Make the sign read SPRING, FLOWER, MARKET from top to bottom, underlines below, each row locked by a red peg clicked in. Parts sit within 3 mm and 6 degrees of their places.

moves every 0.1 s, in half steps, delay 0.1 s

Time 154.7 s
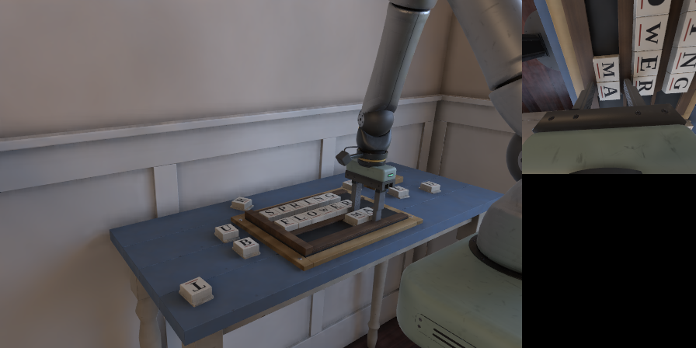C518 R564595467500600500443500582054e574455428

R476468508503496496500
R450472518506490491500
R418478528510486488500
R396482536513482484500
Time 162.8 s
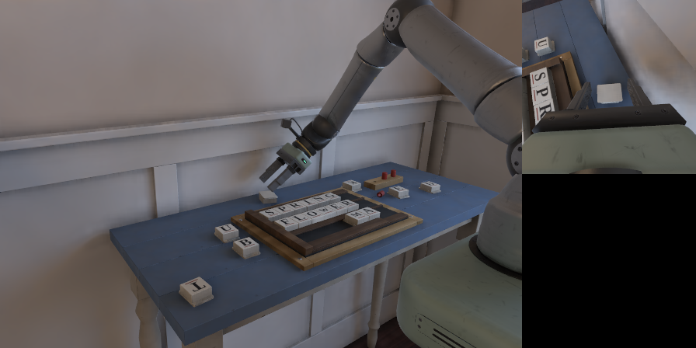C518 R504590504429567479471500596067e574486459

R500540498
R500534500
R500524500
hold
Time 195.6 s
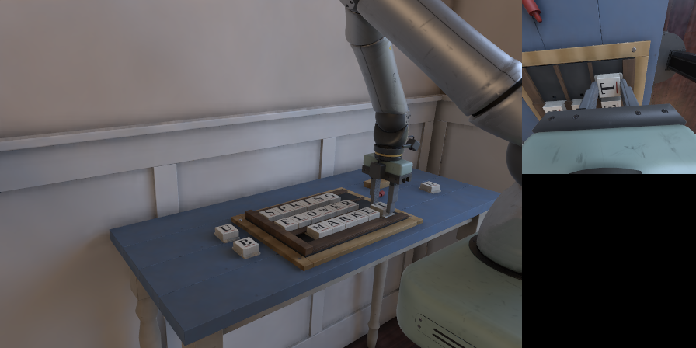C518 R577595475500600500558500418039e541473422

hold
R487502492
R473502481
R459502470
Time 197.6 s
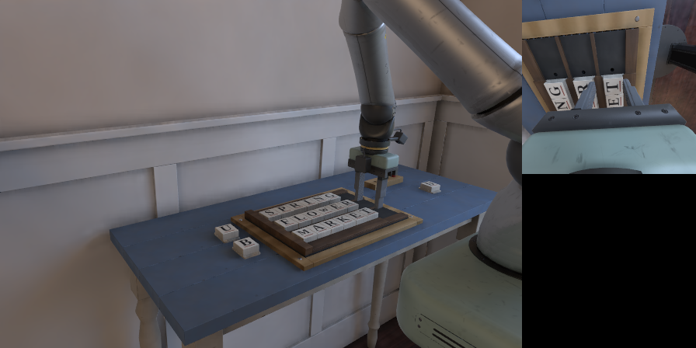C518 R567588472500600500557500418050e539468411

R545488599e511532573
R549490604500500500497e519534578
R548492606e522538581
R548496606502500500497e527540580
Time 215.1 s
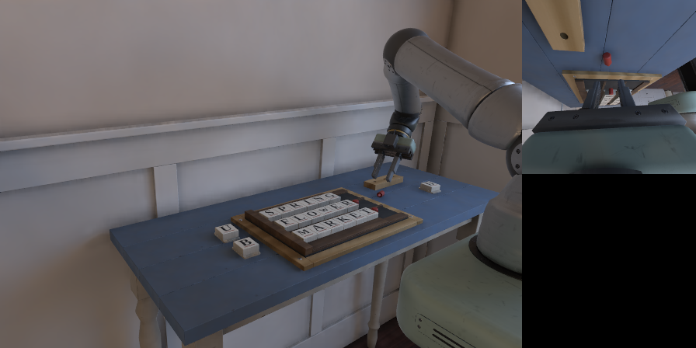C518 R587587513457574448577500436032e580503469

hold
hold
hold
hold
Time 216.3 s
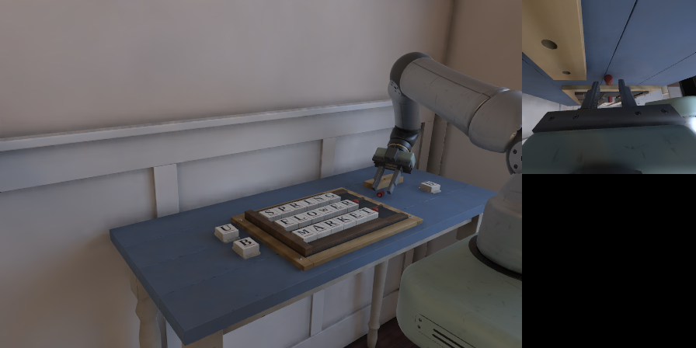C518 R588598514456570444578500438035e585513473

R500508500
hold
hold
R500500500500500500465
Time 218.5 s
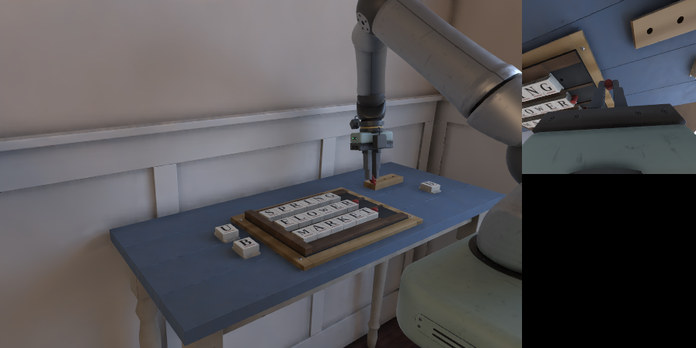C518 R579587510506599486589501545014e557481447

R457496490535416531500
R455496488528416537500
R454496484523414541500e606460511
R454494482516416546500e601484526
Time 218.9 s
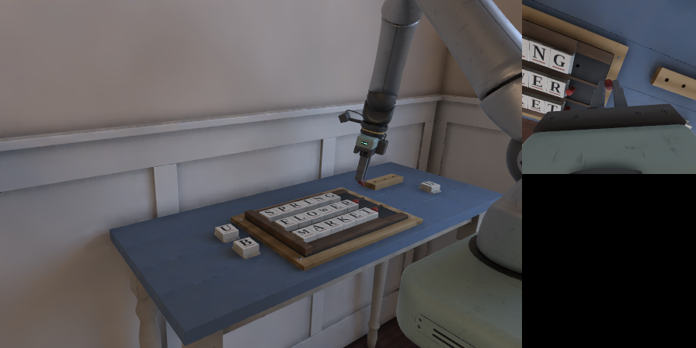C518 R569586507482598508543501590014e571465440

R451494477508416548500
R454496474499414551500
R456498472494416548500
R464502473488426543500
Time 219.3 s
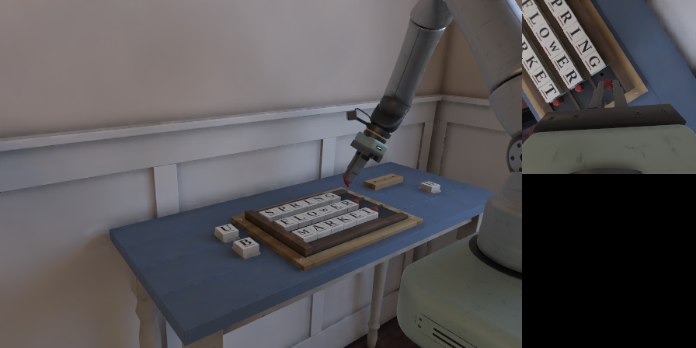C518 R559585502449585489480501598014e590465447

R474508475486438534500
R485522483488460520500
R493534493494482509500
R496530497497494504500e493528517
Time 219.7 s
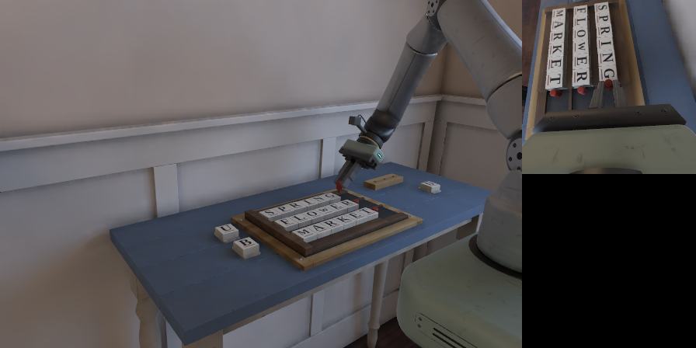C518 R554588497442571460444500583014e595478459

R500522500
hold
hold
hold
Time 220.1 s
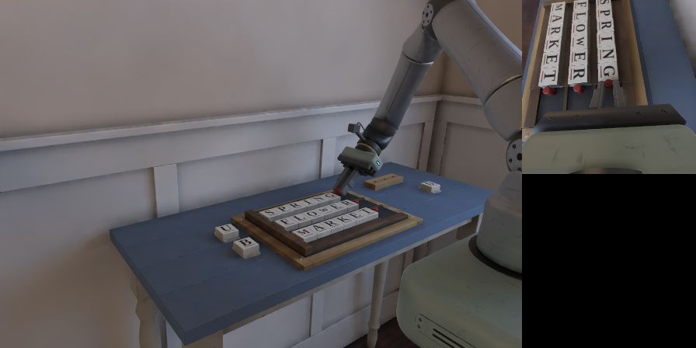C518 R553592497442571459443500582014e594482462

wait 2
R500504500
R500508500
R500510500
R502510500
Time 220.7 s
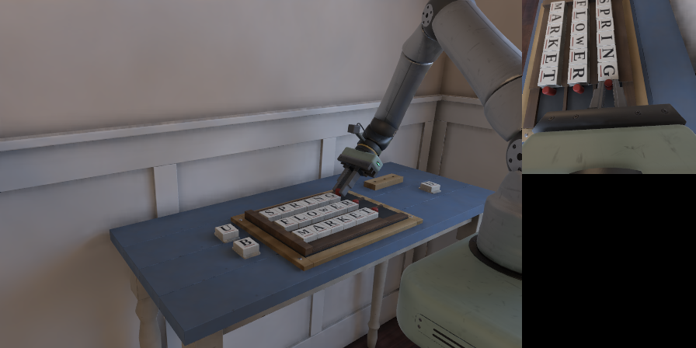C518 R553593497442571459443500582014e594483462

hold
R500504500
hold
hold
R500506500
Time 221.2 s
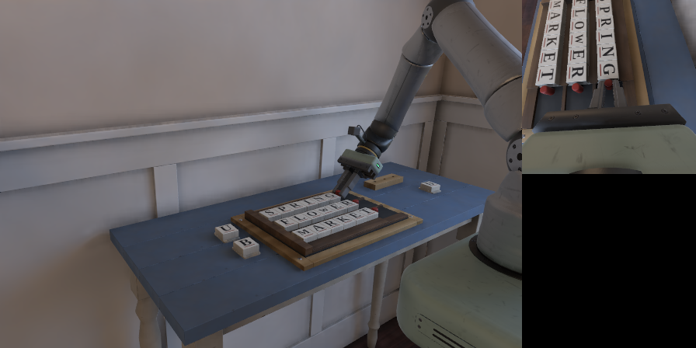C518 R554594497442571459443500582014e595484463

R500508500
R500512500
R500516500
R500518500
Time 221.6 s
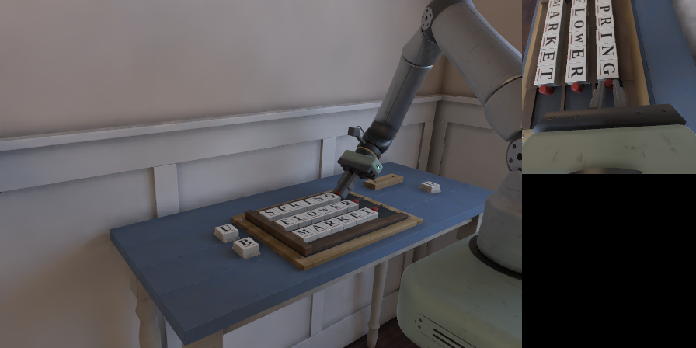C518 R554595497442570459443500582014e595484463

R500514500
hold
hold
hold
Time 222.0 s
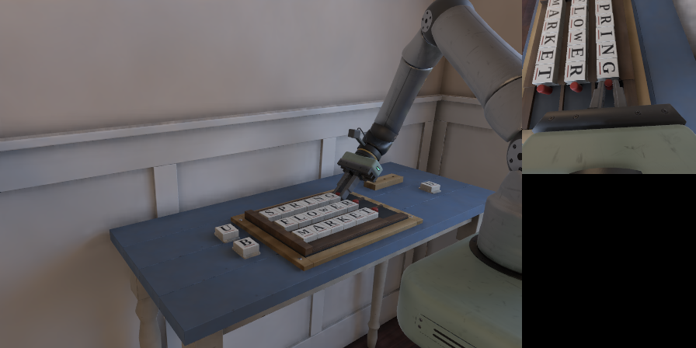C518 R554595497441570459443500582014e595485464

R500508500503500496512
R500504500
R500502500
hold
R500500500500500500500
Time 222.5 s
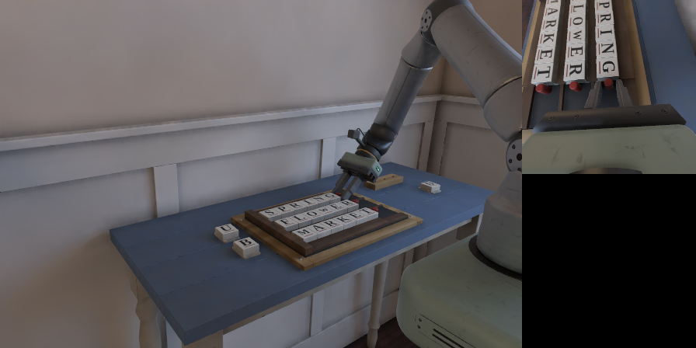C518 R554596497442571459443500582026e595485463

hold
hold
hold
R502484498
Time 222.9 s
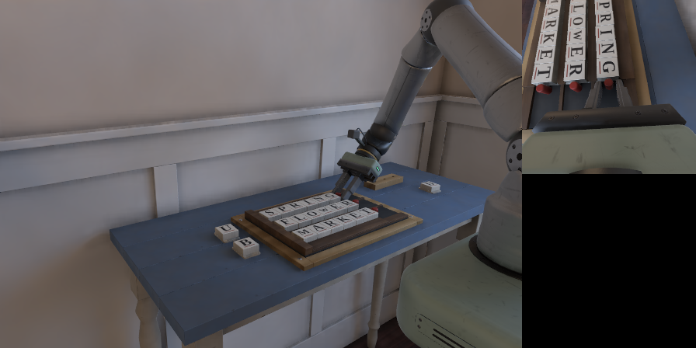C518 R554596497442571459443500582026e595485463

R505466495502500498506
R522438478506500491500
R542418457511500484508
R562418434516500478500
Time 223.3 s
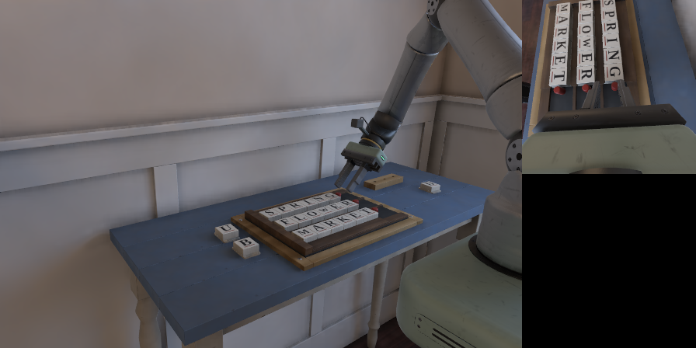C518 R557586494445575462443500582040e595477458

R577430420519500473509e498392386
R584440415520500469500
R584446413520500469508
R584450417520498469500
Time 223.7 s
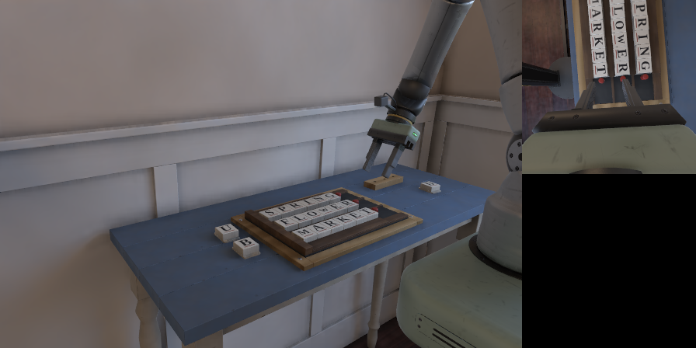C518 R574571476462589474443500582057e596454434

R577452422517498471503
R559464441514500478500
R539478464509500485500
R519490485
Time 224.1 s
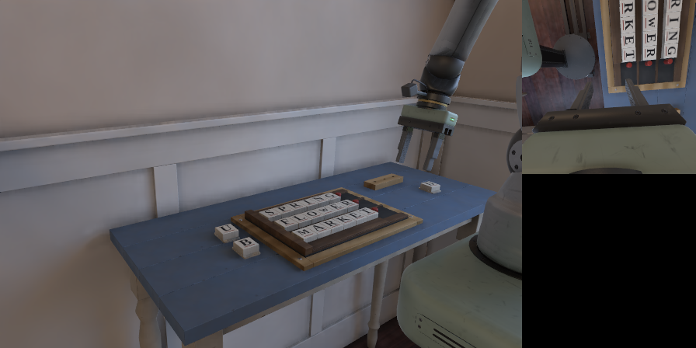C518 R588562462479597486443499582060e599442408

R505498495
hold
hold
hold
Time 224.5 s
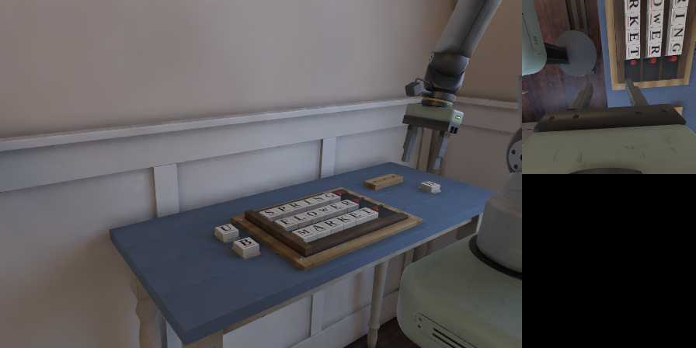C518 R590561460481597486443500582060e600441404

hold
hold
hold
hold
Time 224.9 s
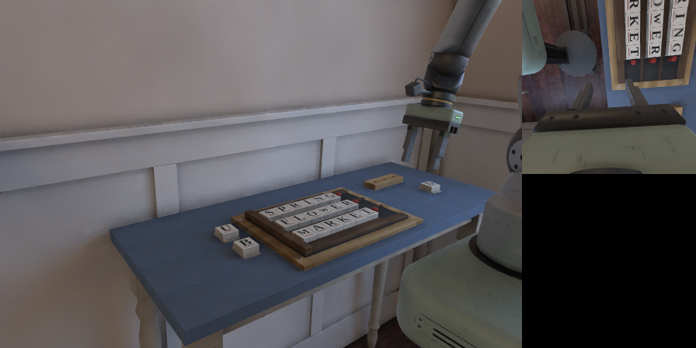C518 R590561460481597486443500582060e600441404

hold
hold
hold
hold
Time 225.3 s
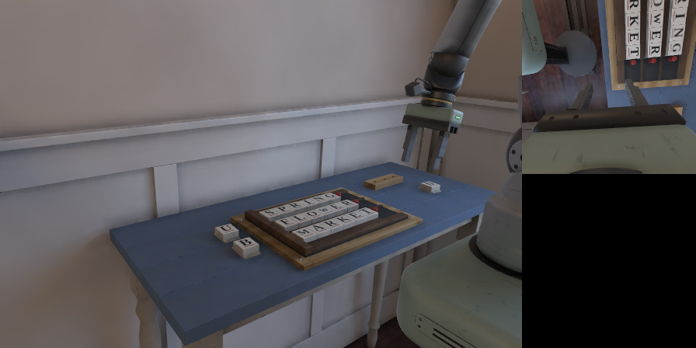C518 R590561460481597486443500582060e600441404

done
